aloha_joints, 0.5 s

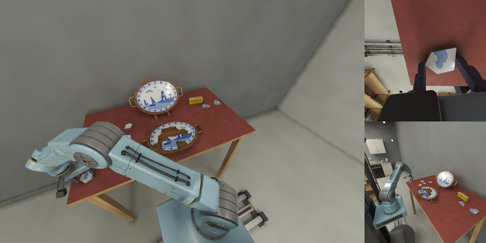R joints -52 53 7 71 -25 66 28, 422 522 18, -1 0 -100, 24 -97 0, 55. Torso joints 474. Base. Camera 15 152 626, 66 -29 -69, -40 -92 0
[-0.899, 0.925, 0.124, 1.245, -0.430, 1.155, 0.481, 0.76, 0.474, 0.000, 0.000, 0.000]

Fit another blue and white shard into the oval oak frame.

[-0.823, 0.820, 0.158, 1.386, -0.436, 1.107, 0.361, 0.73, 0.474, 0.000, 0.000, 0.000]
